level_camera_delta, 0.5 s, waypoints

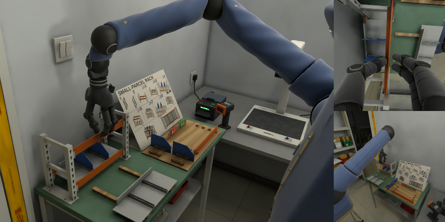R -214 560 952, 0 100 0, 87 1 -50, 12, tips 0 -18 176, 15 17 178, -15 17 178. Base. Camera 769, 3 44 90, 100 -6 0

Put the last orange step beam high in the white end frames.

R544469476500528500501t500500500i500500500m500500500 B500500500
